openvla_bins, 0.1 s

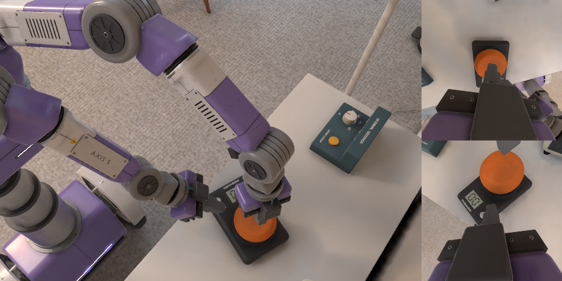R 15 152 877, 67 36 65, 0 87 -49, 0. L 102 156 799, 6 60 80, -93 32 -17, 0. Camera 908, -1 -50 -87

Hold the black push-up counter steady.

128 128 128 128 128 128 0 128 128 128 128 128 128 1
